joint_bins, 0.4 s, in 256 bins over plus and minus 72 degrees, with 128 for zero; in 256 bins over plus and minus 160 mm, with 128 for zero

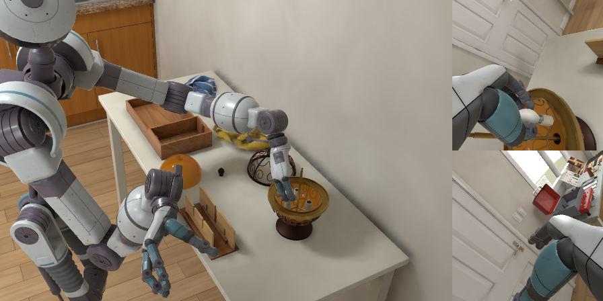R joints 30 -1 22 133 -63 -81 101, 490 -587 478, 69 -68 -25, -70 -72 0, 119, tips 21 -14 152, 30 130 154, 6 130 155. L joints 62 26 -52 81 72 -63 -60, 793 14 187, 38 -1 -93, 1 100 -1, 25, tips 21 -36 153, 34 -81 154, 9 -81 154. Torso joints 562. Base. Camera 558 -1369 1379, 1 80 -59, 100 1 2

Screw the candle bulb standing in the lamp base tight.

128 128 128 128 128 128 128 255 128 128 128 128 128 128 128 128 128 128 128 128 128 128 128 128 64 127 130 128 128 126 128 128 126 128 128 128 128 128
